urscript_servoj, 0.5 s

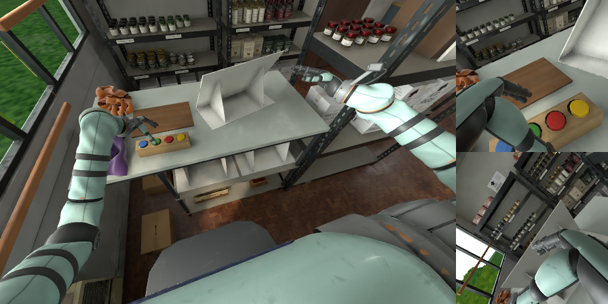R joints -11 74 15 112 -52 21 -139, 462 -375 339, 42 90 10, 89 -40 -22, 81, tips 13 -10 103, 18 89 104, 3 90 105. L joints 37 17 -9 91 61 -93 59, 564 116 122, -6 -45 -89, -100 4 5, 81, tips 12 10 103, 18 -89 104, 3 -90 105. Torso joints 326. Base. Camera 89 -24 585, 54 -18 -82, -30 -95 1
servoj([-0.1918, 1.2840, 0.2612, 1.9508, -0.8992, 0.3612, -2.4243]) # right
rq_move(0) # right
set_thumb([0.013, -0.010, 0.103]) # right
set_index([0.018, 0.089, 0.104]) # right
set_middle([0.003, 0.090, 0.105]) # right
servoj([0.6436, 0.2942, -0.1634, 1.5832, 1.0699, -1.6244, 1.0322]) # left
rq_move(0) # left
set_thumb([0.012, 0.010, 0.103]) # left
set_index([0.018, -0.089, 0.104]) # left
set_middle([0.003, -0.090, 0.105]) # left
set_torso([0.326])
set_base([0.000, 0.000, 0.0000])

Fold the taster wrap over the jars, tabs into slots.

servoj([-0.1910, 1.2843, 0.2600, 1.9501, -0.8993, 0.3607, -2.4239]) # right
servoj([0.5959, 0.3093, -0.1303, 1.6923, 1.1075, -1.6217, 1.0515]) # left
set_thumb([0.013, 0.011, 0.103]) # left
set_middle([0.003, -0.090, 0.106]) # left
set_base([0.000, 0.000, 0.0004])
